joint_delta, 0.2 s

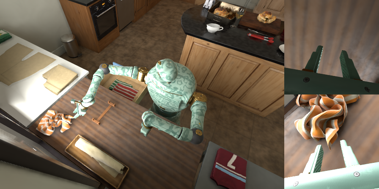R joints 129 65 -120 89 -146 72 57, 681 -536 851, 55 -46 -70, -64 -77 0, 39. L joints 122 19 -85 99 -119 120 129, 511 37 911, 1 1 -100, 100 -3 1, 39. Torso joints 136. Base. Camera 872 202 1920, -50 -30 -81, -54 84 2

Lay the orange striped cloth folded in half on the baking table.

R473486506467507471509500
